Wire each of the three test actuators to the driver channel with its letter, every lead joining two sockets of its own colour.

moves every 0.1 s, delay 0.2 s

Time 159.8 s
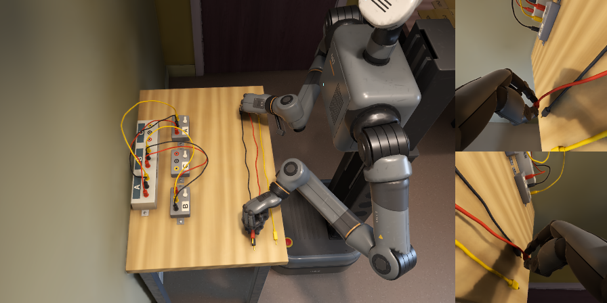C557 R517784481487578561402480505000t515535624i524557625m506545564r486543557e594760525 L516783361492579439595524518000t516464623i525442625m506455564r486457556e603747327

R466466490488501501500e479515471 L467466516512499504500
R467465488488500501500e466510478 L470464518513498504500
R470463487487500501500e461507479 L474464520514498504500
R475463487485501500500e465505474 L477464522515498505500
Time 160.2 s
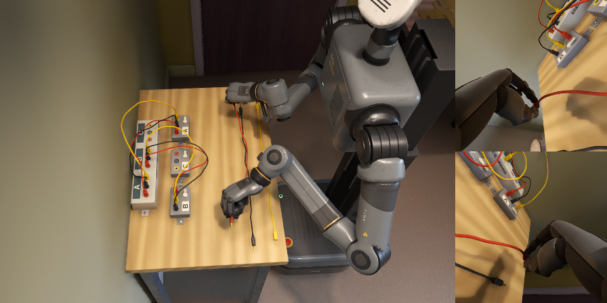C557 R504771476488587548402482509000t515535624i524557625m506545564r486543557e589765515 L502770367489587451594525524000t516464623i525442625m506455564r486457557e593752331

R480465487484502500500e470504471 L482465523516497505500
R484466487484502501500e473501470 L487466524516496505500
R483469486483502501500e473499470 L491468525517496505500
R479472486483502500500 L493471525517496505500
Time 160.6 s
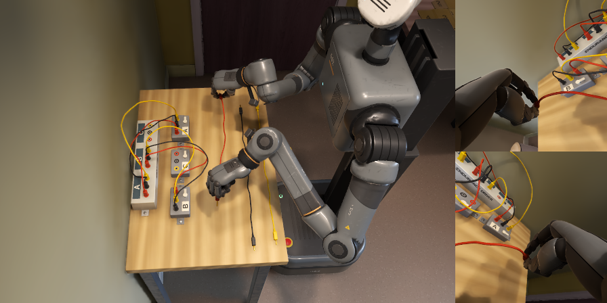C557 R493754469489596525402485516000t515535624i524557625m506545564r486543557e571768500 L492753379483595475590525535000t516464623i525442625m506455564r486457557e576759343

R473476486484502500500 L494476525516496504500
R465481486484502500500e468490480 L493482524516495504500
R458488486484502500500t503509498i499491497e465486498 L489488524516495503500
R454493486484502500500t504511497i499489496e465484511 L484493524516495503500
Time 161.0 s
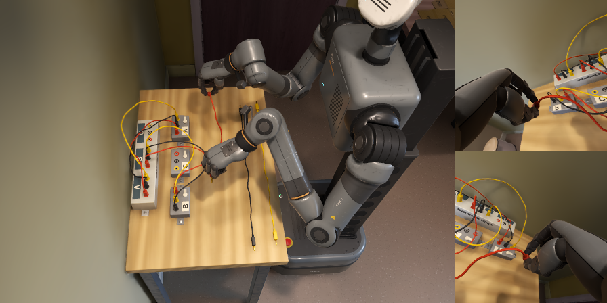C557 R481743461491600500403491522000t515535624i524557625m506545564r486543557e557765488 L489742391477597499586521547000t516464623i525442625m506455564r486457557e567762356

R451496486484503500500t504512496i499488495e467482516 L476496524516495503500
R450499486484503500500t504514496i499486495e470481518 L469499524516494503500t502492498i500507498e486498521
R451502486484503500500t504515495i499485494e474481517 L465502523516494502500t502493498i500506498e483494510
R453505486484503500500t504517494i498483493m500500499e479483513 L464506523516494502500t502491497i499507497e482492501
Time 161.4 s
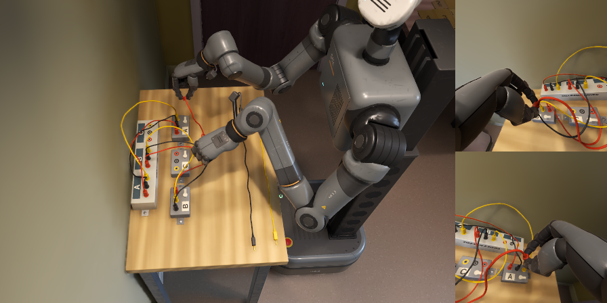C557 R460741453492597476404499527000t516536623i524557625m506545564r486543557e542757493 L478740402472594520581512558000t516464623i525442625m506455564r486457557e561762366

R458510486484503500500e486488507 L467513523516494502500t502490497i499509496e488494500
R464516487483504500500e494495498 L473520522517494502500t502489497i499511496r500500499e496497498
R472521490483504499500t505516495e500500498 L479527520517493501500t503488496i499512495e504502498
R481526492484503499500e505504505 L485533515516493501500t504486496i499514495e512506500
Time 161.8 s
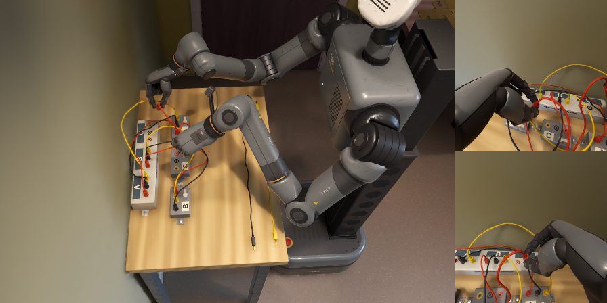C557 R441745446493588454405508530000t515537623i524557625m506545563r486543557e535751495 L463745413467586540575498566000t515463623i525442624m506455564r486457557e556760367

R488531496485503499500e511508505 L491538510515494501500e518509498
R493536499487503499500e515512501 L495541506513495500500e522510498
R496538500491503500500e515511504 L498542503509496500500t504487495e521509498
R498537500495502500500t504516495e513508506 L500540503505497501500t504488496i499512495e516505494
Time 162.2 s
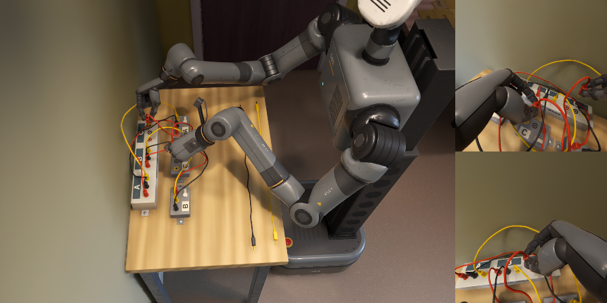C557 R435757443493576435407518531000t515537623i524557625m506545563r486543557e538754496 L458760418462575555569483571000t515463623i524442624m506455564r486457556e562763367

R498533502t504514495i499484493 L500534506t503493498i499508497e510503495
R497526503499500500500t503510497i499489496 L500526512501500500500t503495499i499505498e504502502
R497516503t503507498i499491497 L499517516r500500501
R496508504m500500501 L499510518t502494498i499506498e495499507
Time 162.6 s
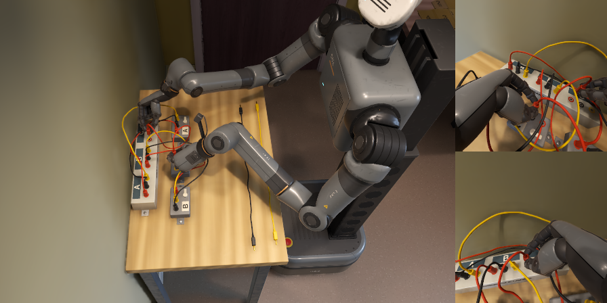C557 R434771443493573432407520532000t514536623i524557625m506545563r486543557e542757497 L457775421460572557567480571000t515464623i525442624m506455564r486457556e567765366

R496504503 L500504516t502493498e491497501
R497501502 L500502512e491496498
L500501506e494497498
L500500502e497498499
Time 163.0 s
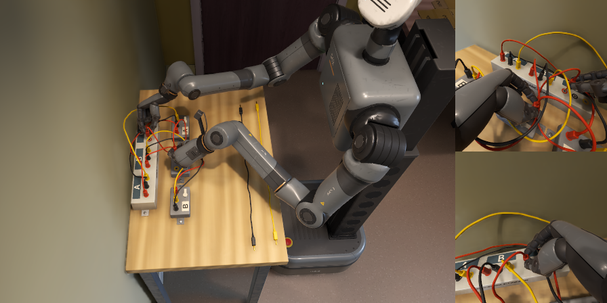C557 R432774444493573432407520531000t514536623i524557625m506545564r486543557e542756498 L457778428461572557567480571000t515464623i525441625m506455564r486457557e564764367

R500500500
hold
R500500500
R500498502
R500494504 L501500499
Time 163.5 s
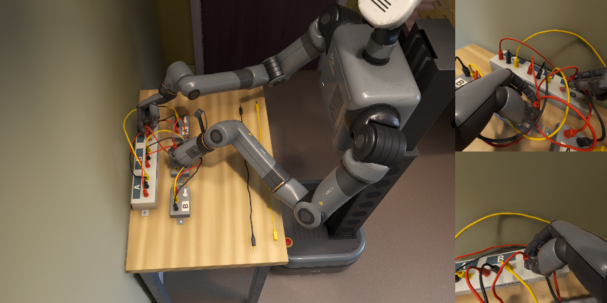C557 R432774444493573432407520532000t514536623i524557625m506545564r486543557e542756498 L457778429461572558567480571000t515464623i525441625m506455564r486457557e563763367

R500488507 L501501498
R500483511 L502502498
R500483511 L502502498
R500487508 L501501498
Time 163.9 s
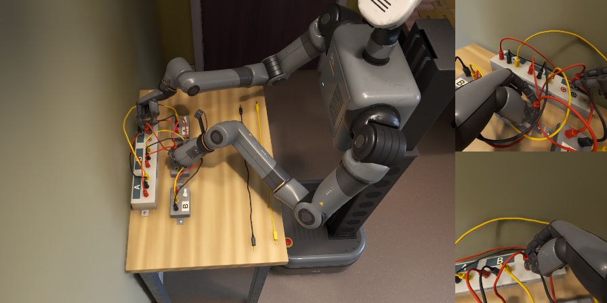C557 R432769447492573432407520532000t514536623i524557625m506545564r486543557e541756499 L457779428461572557567480571000t515464623i525441625m506455564r486457557e564763366

R499492505
L501500499
R500499501
L500500500
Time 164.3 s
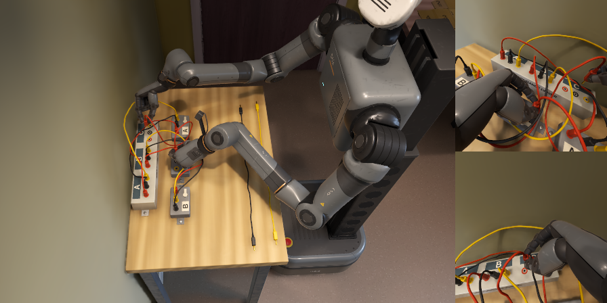C557 R431765450492573432407520532000t514536623i524557625m506545564r486543557e540755500 L458779427461572558567480571000t515464623i525441625m506455564r486457557e564764366

hold
hold
L499499502
L499499503
L499499503
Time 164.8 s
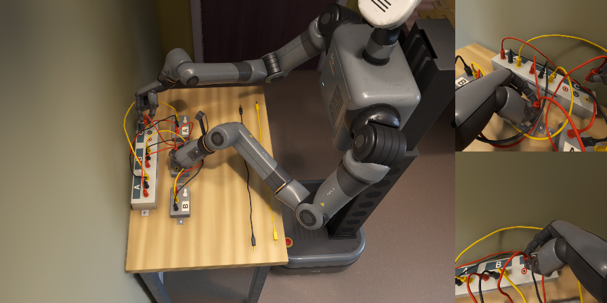C557 R431765450493573432407520532000t514536623i524557625m506545564r486543557e540755500 L458779427461572557567480571000t515464623i525441625m506455564r486457557e564764366

L499499502
L499499501
hold
hold
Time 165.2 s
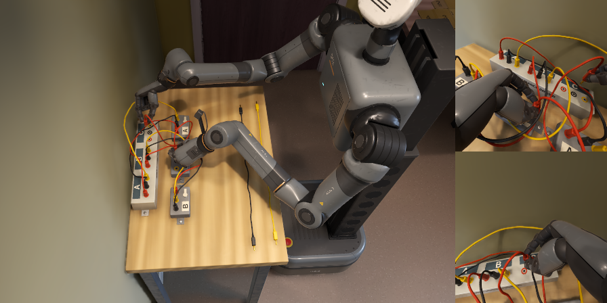C557 R431765450493573432407520532000t514536623i524557625m506545564r486543557e540755500 L457779429461572557567480571000t515464623i525441625m506455564r486457557e564763367

L501503499505500502500
L501505499510500505500
L501505499
L501505499
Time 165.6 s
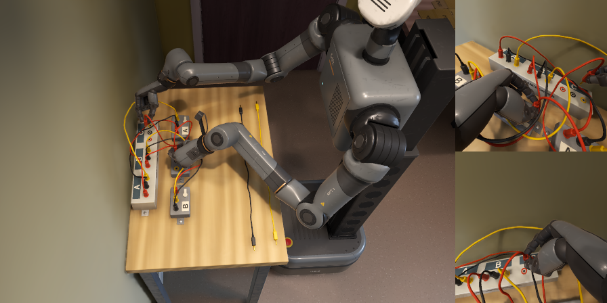C557 R431765450493573432407520532000t514536623i524557625m506545564r486543557e540755500 L457780429458566563568477570000t515464623i525441625m506455564r486457557e567764366

L500505500501500500500
L500506500t502493498i499507498
Lt502491497i499509497
Lt502489497i499510497
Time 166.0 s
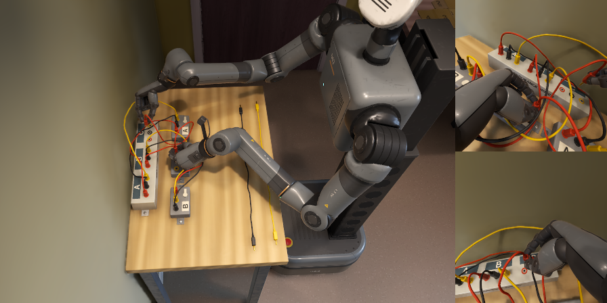C557 R432765450493573432407520532000t514536623i524557625m506545564r486543557e540755500 L457781428457564564569476569000t516464623i525441625m506455564r486457557e568765366

Lt502488496i499512496
Lt503487496i499513495r500500499
Lt503485495i499515494
L500499500
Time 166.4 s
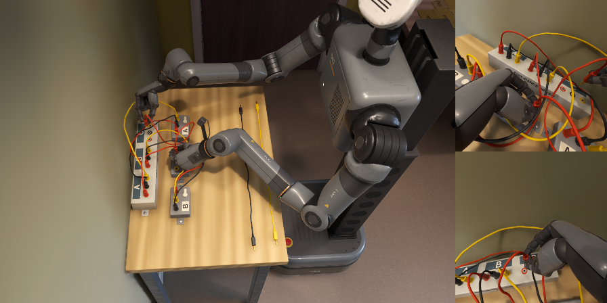C557 R432765450493573432407520532000t514536623i524557625m506545564r486543557e540755500 L457781428457564564568476569000t515463623i524442625m506455564r486457557e569765366

L500496500499500499500
L499494501496500498500t503487496i499512495
L499494502493500497500t503492498i499507497
L500496502492500496500t503494498i499506498e485495503
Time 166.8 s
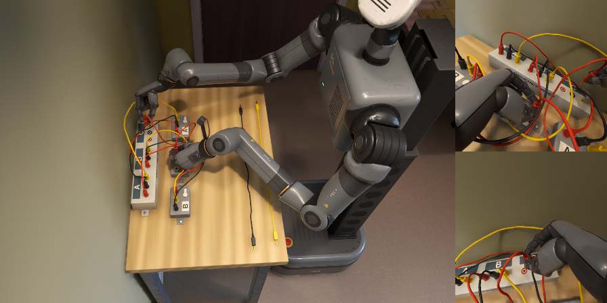C557 R431765450493573432407520532000t514536623i524557625m506545564r486543557e540755500 L457780428458566562568477570000t514463623i524442625m506455564r486457556e567765366

L500497502493500496500r500500501
L500498501495500497500
L500500501
hold
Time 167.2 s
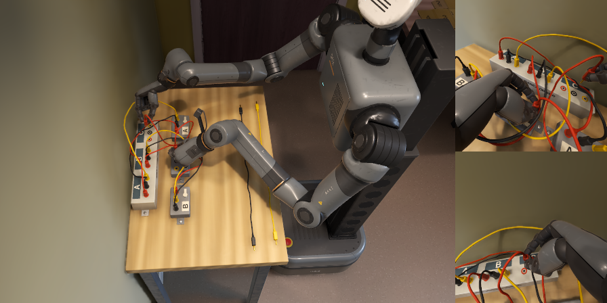C557 R431765450493573432407520532000t514536623i524557625m506545564r486543557e540755500 L457779429462574555567480572000t515463623i525442625m506455564r486457557e562763368

hold
L500501500
L500503499
L501504499
L501504500
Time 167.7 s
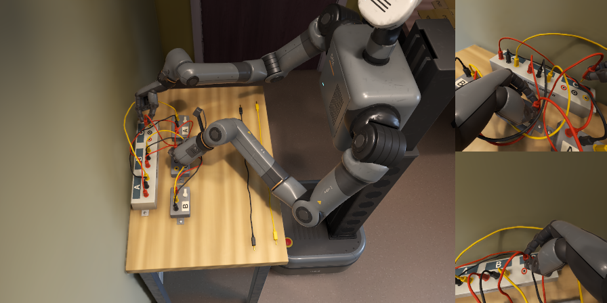C557 R431765450493573432407520532000t514536623i524557625m506545564r486543557e540755500 L457780429462574555567480572000t515463623i525442625m506455564r486457557e562763368

L500504500
L500504500
hold
hold
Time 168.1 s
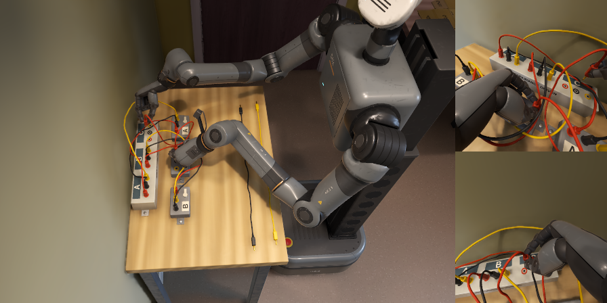C557 R431765450493573432407520532000t514536623i524557625m506545564r486543557e540755500 L457782429462574555567480572000t515463623i525442625m506455564r486457557e563763368

hold
hold
hold
L498502499500504500500t503488497i499512496m500501501r500501501
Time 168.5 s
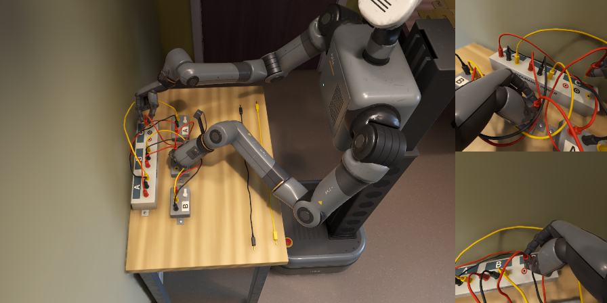C557 R431765450493573432407520532000t514536623i524557625m506545564r486543557e540755500 L457782429462574555567480572000t515464623i525442625m506455564r486457557e563763368

L497504499500508500500t504482494i499518493
L497507499500509500500t504477491i498522489
L497510499500507500500t505474489i498525487m500499500r500500499
L498512500500498500500t506471487i498526486m500499499
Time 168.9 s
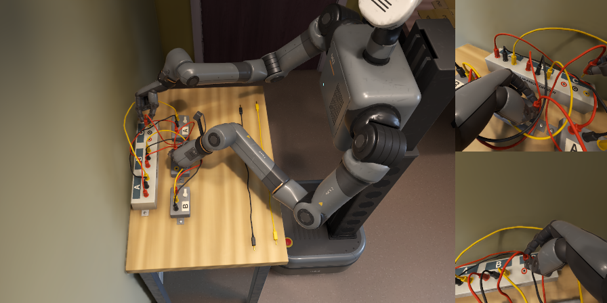C557 R432765450492573432407520532000t514536623i524557625m506545564r486543557e540755500 L457782429467574559573481565000t515463623i524443624m506456564r487458558e563763365

R499501500 L499511500500487500500e502503511
L501510502499482499500e496500510
L501508502499483499500t510472488e494499508
L499509500499496499500e499500502
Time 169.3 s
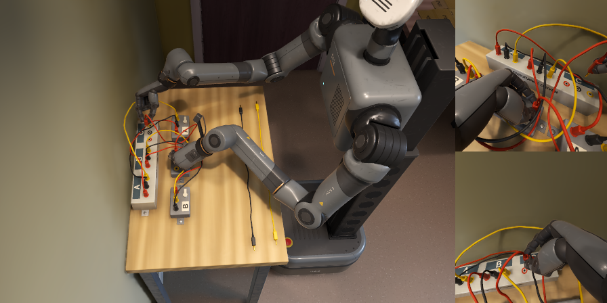C557 R432765450492573432407520532000t514536623i524557625m506545564r486543557e540755500 L457785429459574554564480575000t509462622i524446623m506455564r486458557e562763367

L498509499499510499500e503501494
L498508499500510499500
hold
hold
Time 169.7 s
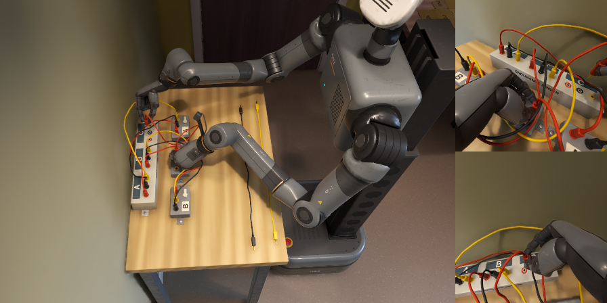C557 R432765449492573432407520532000t514536623i524557625m506545564r486543557e540755500 L457785429461573556567480572000t509462622i524446623m506455564r486458557e562763366

hold
L498509499499504500500
L496510499499508500500
L496510499499509499500
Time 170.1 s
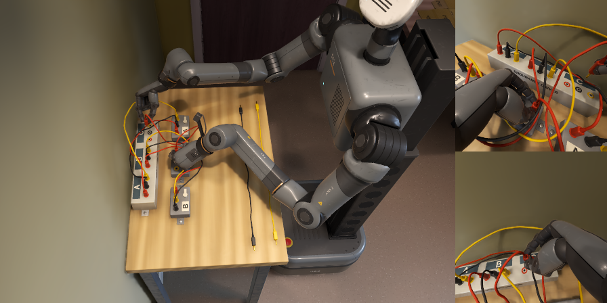C557 R432765450492573432407520532000t514536623i524557625m506545564r486543557e540755500 L456785429463573557569481570000t509462622i524446623m506455564r486458557e562763365

L496510499499509499500
L496511499499509499500
L496511499499509499500t511474489i498522488
L496510499500510499500
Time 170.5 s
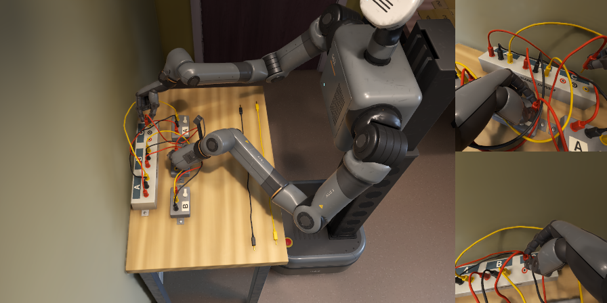C557 R432764450492573432407520532000t514536623i524557625m506545564r486543557e540755500 L456785429470574561577481561000t509462622i524446623m506455564r486458557e561762362

L497508499500509499500
L497508500499505500500
hold
hold
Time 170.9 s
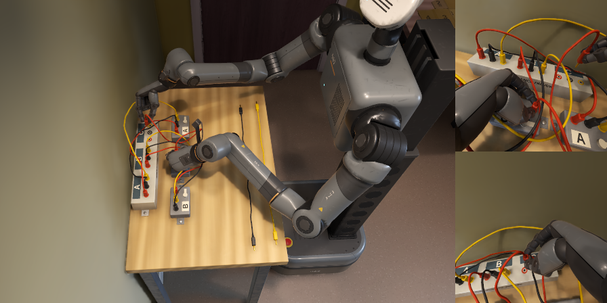C557 R432765450492573432407520532000t514536623i524557625m506545564r486543557e540755500 L456785429479574564584480551000t509462622i524446623m506455564r486458557e560760358

L498503500t510476491i498520490
L498499501t510477492i498519491
L498497501500500500500t510479492i498518491e497497498
L498495501t511480493i499517492
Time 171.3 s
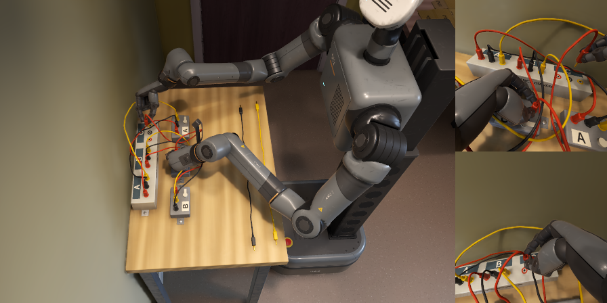C557 R432765450493573432407520532000t514536623i524557625m506545564r486543557e540755500 L456785429479574563584480551000t508462622i524446623m506455564r486458557e560760358

hold
Li499516492
Lt511481493
hold
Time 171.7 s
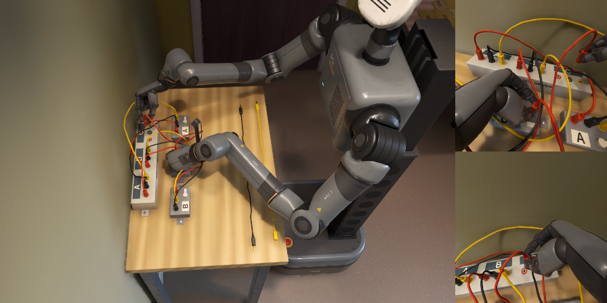C557 R431765450493573432407520532000t514536623i524557625m506545564r486543557e540755500 L456785429480575563584480550000t509462622i524445624m506455564r486458557e559759357

Lt510482494i499515493
R501502496 L499499501t510483495
R503504491 L499502500t510484495i499514494
R504507488 L500502500i499513494
R503510487
R500514491 Lt509485495
